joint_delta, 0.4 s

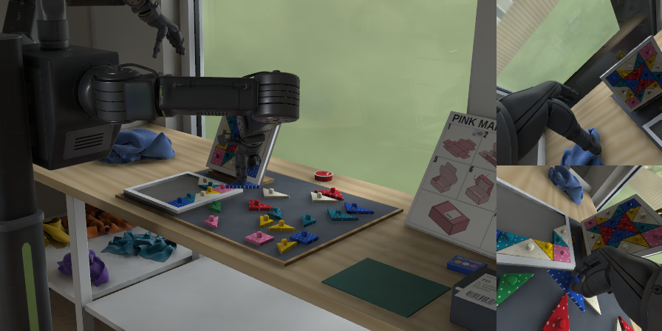R joints 93 52 -114 111 76 -32 11, 489 -132 75, 0 -1 -100, 59 81 0, 6, tips 13 30 105, 20 48 106, 6 49 106, -9 35 48, -18 35 44. L joints 140 50 -120 107 92 -68 55, 529 209 364, 0 0 -100, -100 0 0, 81, tips 13 10 103, 18 -89 104, 3 -90 105, -11 -90 102, -24 -88 86. Torso joints 664. Base. Camera -681 -1322 624, 68 68 -29, 71 -71 0

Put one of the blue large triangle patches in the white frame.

R472377533479721472143494t500509497i499496499m500496498r500500500l500500500 L499501499503497502502500 T502 B500500500
